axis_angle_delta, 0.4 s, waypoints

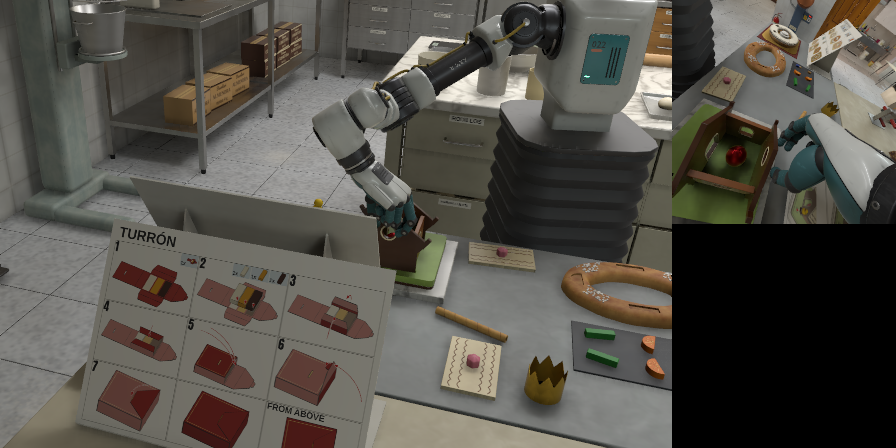R 400 -471 138, -17 4 -98, 39 92 -4, 32, tips 15 23 124, 24 70 125, 6 71 126, -10 40 66, -21 39 60. Base. Camera 1551 -581 730, -89 1 -46, -2 100 5

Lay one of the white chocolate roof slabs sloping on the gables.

position: 2.4 4.0 4.3; gripper: 3.3; thumb: 0.0 -0.1 0.0; index: 0.0 0.0 0.0; middle: 0.0 0.0 0.0; ring: 0.0 0.0 0.0; little: 0.0 0.0 0.0
base: 0.0 0.0 0.0
